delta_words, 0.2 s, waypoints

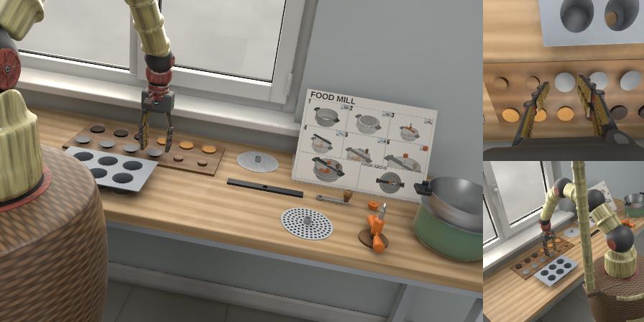R -196 617 1216, 0 100 -1, -99 0 13, 63. Base. Camera 668, 6 47 88, 99 -13 0

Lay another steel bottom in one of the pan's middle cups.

R left 4 down 16 tipaway 0 B500500500
